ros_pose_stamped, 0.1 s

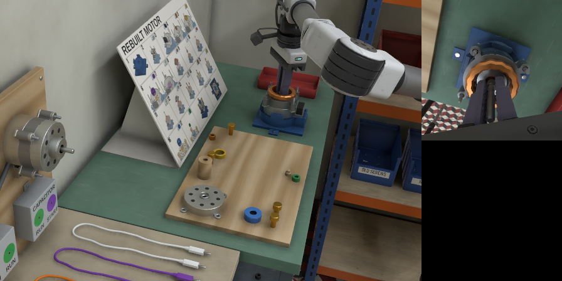R 640 -142 95, 0 0 -100, 47 -88 0, 12. Camera 635 1193 737, 11 -84 -53, -98 -18 8
pose: {position: {x: 0.6397, y: -0.1421, z: 0.0949}, orientation: {x: 0.970, y: 0.242, z: -0.001, w: 0.000}}
gripper: {position: 0.0120}

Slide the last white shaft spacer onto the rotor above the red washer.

pose: {position: {x: 0.6397, y: -0.1418, z: 0.0942}, orientation: {x: 0.970, y: 0.242, z: -0.001, w: 0.000}}
gripper: {position: 0.0088}
